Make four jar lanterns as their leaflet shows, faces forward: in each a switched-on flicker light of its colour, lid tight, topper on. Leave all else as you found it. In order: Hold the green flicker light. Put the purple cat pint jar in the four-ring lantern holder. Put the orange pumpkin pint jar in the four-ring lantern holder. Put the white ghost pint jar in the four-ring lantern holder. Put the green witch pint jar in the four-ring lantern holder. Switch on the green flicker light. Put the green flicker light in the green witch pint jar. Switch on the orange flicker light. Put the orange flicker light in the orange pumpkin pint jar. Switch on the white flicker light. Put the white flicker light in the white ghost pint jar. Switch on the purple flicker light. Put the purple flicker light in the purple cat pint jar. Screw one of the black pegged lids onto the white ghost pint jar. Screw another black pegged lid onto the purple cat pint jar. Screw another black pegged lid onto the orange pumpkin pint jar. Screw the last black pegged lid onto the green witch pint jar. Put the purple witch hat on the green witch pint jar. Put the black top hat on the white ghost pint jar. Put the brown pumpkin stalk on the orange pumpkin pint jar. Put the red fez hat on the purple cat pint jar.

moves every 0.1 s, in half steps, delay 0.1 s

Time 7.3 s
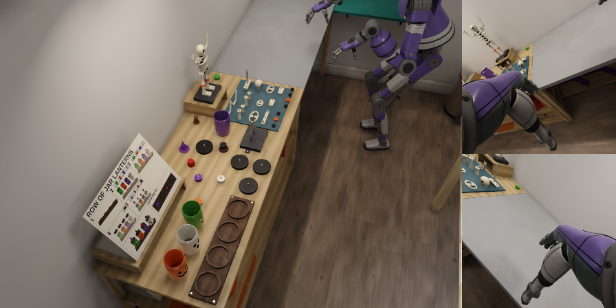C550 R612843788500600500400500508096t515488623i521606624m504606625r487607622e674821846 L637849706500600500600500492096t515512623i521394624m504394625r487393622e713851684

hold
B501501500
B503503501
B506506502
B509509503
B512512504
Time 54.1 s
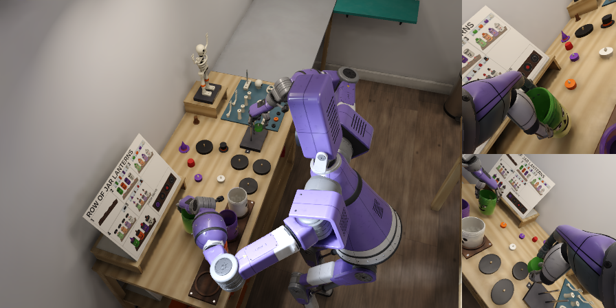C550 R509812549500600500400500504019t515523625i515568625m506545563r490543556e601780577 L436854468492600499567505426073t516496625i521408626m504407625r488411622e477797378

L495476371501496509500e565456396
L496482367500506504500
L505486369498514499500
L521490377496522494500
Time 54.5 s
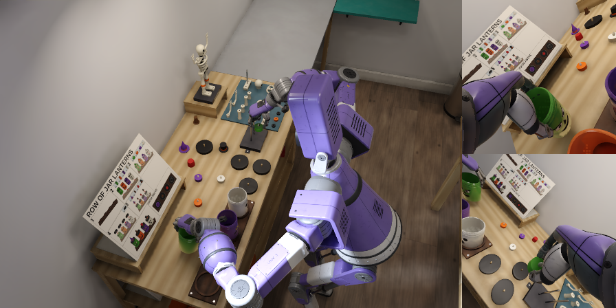C550 R509812549500600500400500504019t515523625i515568625m506545563r490543556e601780577 L436849442485599500568510427073t516496625i521408626m504407625r488411622e490789357

L540496389493524491500
Rt500514496i502489497 L556506402494520487500
L562518413498512482500
L553524431500502483500
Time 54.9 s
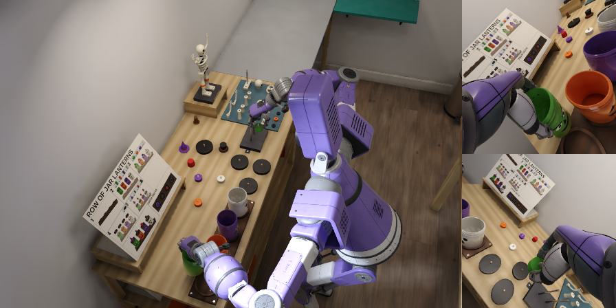C550 R509812549500600500400500504019t515523625i515568625m506545563r490543556e601780577 L443848418489599498557505418073t516496625i521408626m504407625r488411622e506781344

L534522451501496486500
L519516473502496490500
L506506490
Rt502513498i501487497 L501502496499498497500
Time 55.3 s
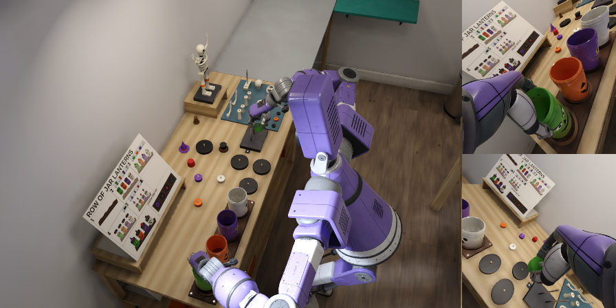C550 R509812549500600500400500504018t514524624i515569625m506545563r490543556e601780577 L451852408498600499557500418073t516496625i521408626m504407625r488411622e515778340

hold
hold
hold
L499500502
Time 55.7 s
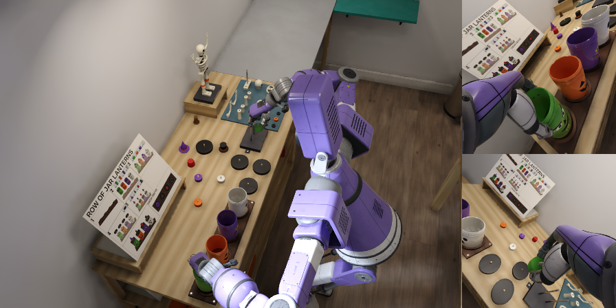C550 R509812549500600500400500504018t515524624i515569625m506545563r490543556e601780577 L452853407500600499558499419073t516496625i521408626m504407625r488411622e515778340

L499504502502502501500
L500510500
L500516500
L500520500
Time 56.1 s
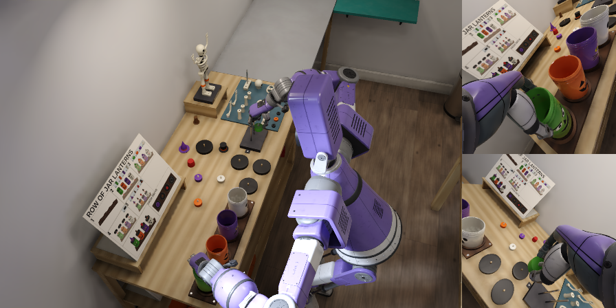C550 R509812549500600500400500504018t515524624i515569625m506545563r490543556e601780577 L451854407500600500557500418073t516496625i521408626m504407625r488411622e514778340

L500520500
L500516500
L500512500t500477498i500514500m500509499
Lt500492500i500505500m500503500
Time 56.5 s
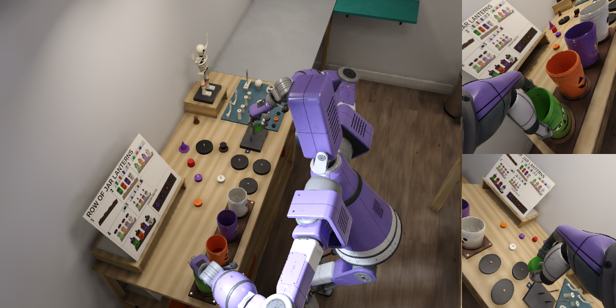C550 R509812549500600500400500504018t515524624i515569625m506545563r490543556e601780577 L451858407500600500557500418073t516496625i521408626m504407625r488411622e513779341

Lt500501500i500499500m500499500r500499500
Li500498500r500498500
Lt500501500i500498500m500498500r500497500
Lt500501500i500498500m500498500r500497500
Lt500506500i500495500m500494500r500493500
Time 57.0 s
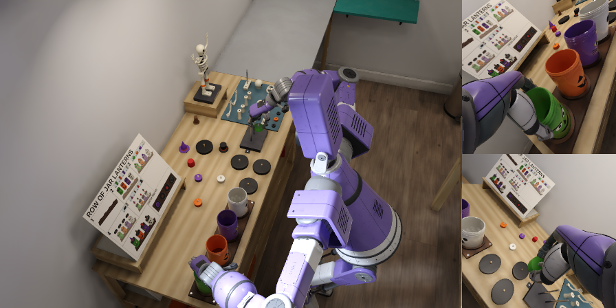C550 R509812549500600500400500504018t515524624i515569625m506545563r490543556e601780577 L451859407500600500557500418078t516498625i522406626m504405625r488410622e513780341

Lt500511499i499492499m500491500r500487500
hold
hold
Li500499500
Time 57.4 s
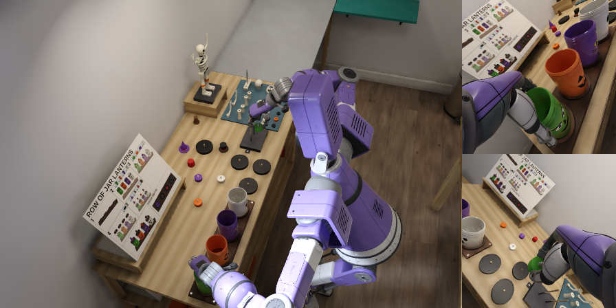C550 R509812549500600500400500504018t515524624i515569625m506545563r490543556e601780577 L451859407500600500557500418096t516510624i521397625m504396625r488396622e513780341

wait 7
L500492500
L500478500
L499456502502502501500
L497440507503502503500m500501500r500501500
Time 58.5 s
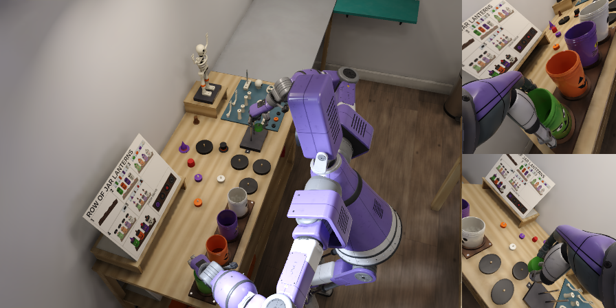C550 R509812549500600500400500504018t515524624i515569625m506545563r490543556e601780577 L451857407500600500557500418096t516510624i521397625m504396625r488396622e513779340

L492428525508502507500
L486426546515502510500
L478430571524506516500i500501500
R498500499 L473436590532508521500
